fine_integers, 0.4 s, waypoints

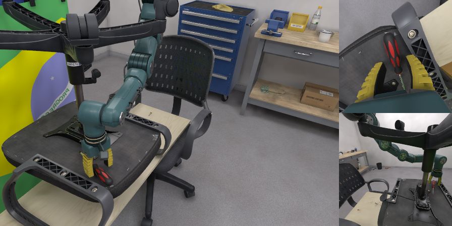R 76 -499 774, 0 0 -100, -30 -95 0, 53. Base. Camera 529 -955 1425, -34 76 -55, 89 45 7
7579,-49917,77389,-31038,4801,43,5275,0,0,0

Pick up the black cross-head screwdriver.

7634,-49991,75244,-31081,4803,21,3728,-2,-14,3
